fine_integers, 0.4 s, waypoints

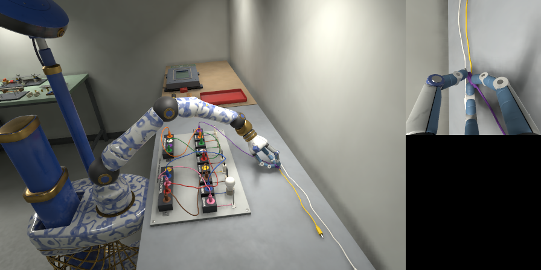R 747 43 28, 54 -48 -69, -52 46 -72, 13, tips 0 -21 147, 4 2 142, -18 3 147. Base. Camera 412 -753 702, 4 85 -52, 99 -9 -7
74724,4261,2838,-10730,24016,-10201,1308,0,-2099,14677,412,189,14231,-1791,266,14689,0,0,0

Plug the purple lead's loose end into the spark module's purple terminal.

70393,3272,1302,-11138,23820,-10072,1398,0,-2124,14679,-1817,157,12861,619,-135,13556,-6,1,0
